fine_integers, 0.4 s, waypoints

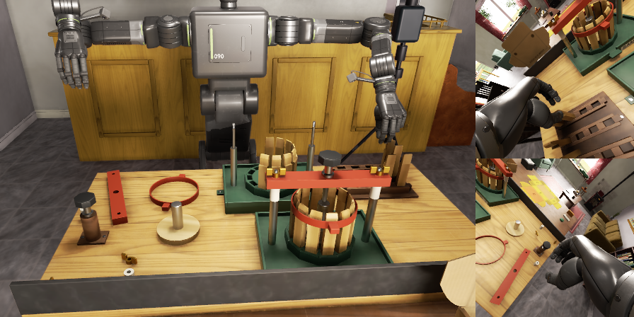R 411 -435 377, 0 0 -100, 97 25 0, 30, tips 15 24 124, 21 69 125, 4 69 125, -12 70 122, -28 72 109. L 450 453 196, 0 2 -100, -100 0 0, 19, tips 15 -29 125, 24 -64 126, 7 -64 125, -10 -40 66, -22 -39 59. Base. Camera 1473 -76 674, -88 7 -46, 7 100 0
41078,-43485,37728,-19245,-24826,-3,2964,1501,2450,12409,2096,6927,12545,408,6901,12539,-1243,7007,12174,-2763,7200,10905,44997,45307,19643,-22072,22127,295,1949,1521,-2946,12469,2357,-6397,12592,671,-6392,12538,-1023,-4011,6566,-2170,-3898,5931,0,0,0

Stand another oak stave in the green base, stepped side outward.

41130,-43449,37726,-19245,-24827,1,2989,1513,2447,12406,2094,6854,12567,408,6898,12542,-1246,7004,12177,-2749,7224,10902,46175,49185,15858,-22146,22279,1,1977,1446,-2978,12473,2355,-6402,12591,667,-6359,12536,-1039,-4018,6480,-2105,-3897,5909,2,6,2
